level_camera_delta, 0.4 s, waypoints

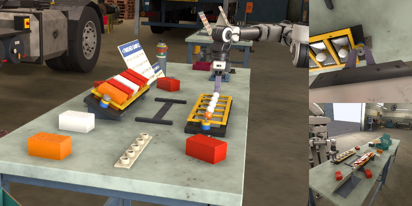R 271 369 1668, 0 100 0, 20 0 98, 25. Base. Camera 427, 1 25 97, 100 -4 0

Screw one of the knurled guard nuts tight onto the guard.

R499500500499596500491 B500500500
